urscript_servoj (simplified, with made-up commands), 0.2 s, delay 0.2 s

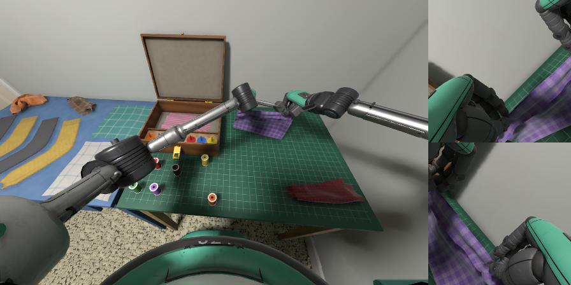R joints 73 72 -83 106 43 -32 42, 575 -291 158, 30 0 -95, 92 25 29, 0, tips 15 39 125, 21 52 126, 4 50 125, -12 47 122, -28 49 109. L joints 59 0 -64 77 8 -67 49, 590 -134 159, 29 -3 -96, -91 29 -29, 0, tips 16 -43 123, 21 -57 125, 5 -55 124, -13 -51 122, -28 -53 109. Torso joints 301. Base. Head 0 48. Camera 108 0 550, 61 0 -79, 0 -100 0
right: servoj([1.2735, 1.2560, -1.4569, 1.8458, 0.7491, -0.5670, 0.7264])
right: rq_move(255)
right: set_thumb([0.015, 0.039, 0.125])
right: set_index([0.021, 0.052, 0.126])
right: set_middle([0.004, 0.050, 0.125])
right: set_ring([-0.012, 0.047, 0.122])
right: set_little([-0.028, 0.049, 0.109])
left: servoj([1.0303, 0.0062, -1.1179, 1.3364, 0.1343, -1.1714, 0.8600])
left: rq_move(255)
left: set_thumb([0.016, -0.043, 0.123])
left: set_index([0.021, -0.057, 0.125])
left: set_middle([0.005, -0.055, 0.124])
left: set_ring([-0.013, -0.051, 0.122])
left: set_little([-0.028, -0.053, 0.109])
set_torso([0.301])
set_base([0.000, 0.000, 0.0000])
set_head([-0.0004, 0.8395])

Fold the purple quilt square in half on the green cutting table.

right: servoj([1.2430, 1.2828, -1.4675, 1.8866, 0.7463, -0.5803, 0.7416])
right: set_thumb([0.016, 0.049, 0.122])
right: set_index([0.020, 0.045, 0.123])
right: set_middle([0.004, 0.049, 0.125])
right: set_ring([-0.012, 0.046, 0.122])
left: servoj([0.9840, 0.0251, -1.1237, 1.3889, 0.1419, -1.2057, 0.8702])
left: set_thumb([0.016, -0.046, 0.122])
left: set_index([0.020, -0.054, 0.124])
set_base([0.000, 0.000, 0.0006])
